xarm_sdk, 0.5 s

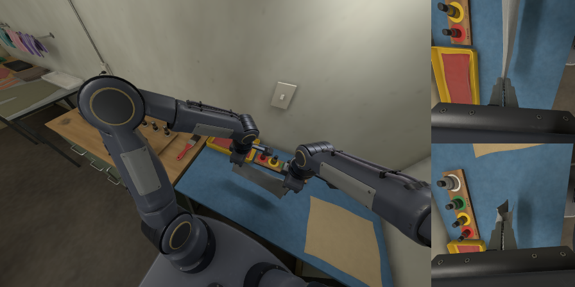R 389 -88 1024, 18 -1 -98, -98 3 -18, 2. L 395 104 1028, 18 -1 -98, -98 3 -18, 2. Base. Camera 41 36 1539, 58 31 -76, 47 -88 0
right.set_servo_cartesian([389.0, -88.1, 1024.0, -169.5, -0.4, -91.9])
right.set_gripper_position(17)
left.set_servo_cartesian([395.0, 103.9, 1027.5, -169.6, 0.0, -92.0])
left.set_gripper_position(17)
base.move(0.0, 0.0, 0.0)

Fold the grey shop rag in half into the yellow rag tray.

right.set_servo_cartesian([397.3, -47.2, 1027.7, -167.4, -0.5, -91.6])
right.set_gripper_position(0)
left.set_servo_cartesian([402.8, 145.1, 1029.3, -167.5, 0.0, -91.3])
left.set_gripper_position(0)
